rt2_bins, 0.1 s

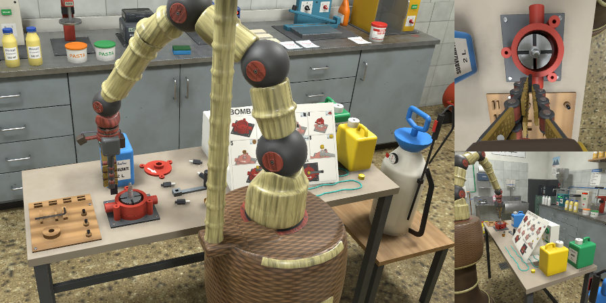R 431 383 116, 1 1 -100, -100 -5 -1, 5. Base. Camera -930 528 1012, 81 -32 -50, -33 -94 6

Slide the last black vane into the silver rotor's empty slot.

0 126 124 127 128 128 128 255 128 128 128
